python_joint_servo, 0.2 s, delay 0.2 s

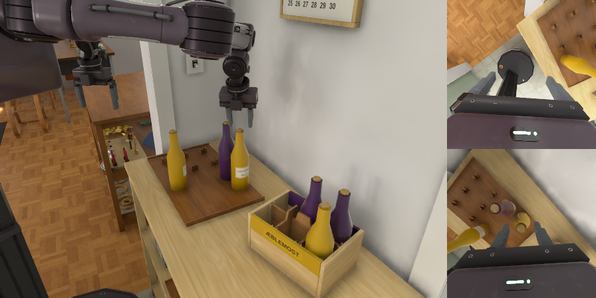R joints 77 54 -90 86 -65 -7 91, 568 -282 253, 23 12 -97, 48 -88 0, 53. L joints 129 19 -137 137 -43 6 -136, 305 108 304, 0 0 -100, 49 -87 0, 110. Torso joints 913. Base. Camera -168 -887 660, 65 60 -47, 67 -74 -3
right.servo_j([1.352, 0.946, -1.563, 1.503, -1.130, -0.130, 1.586])
right.gripper.move(0.053)
left.servo_j([2.256, 0.324, -2.394, 2.386, -0.744, 0.098, -2.370])
left.gripper.move(0.110)
torso.move(0.913)
base.move(0.000, 0.000, 0.000)

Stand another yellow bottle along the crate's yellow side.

right.servo_j([1.265, 0.911, -1.584, 1.435, -1.026, -0.152, 1.536])
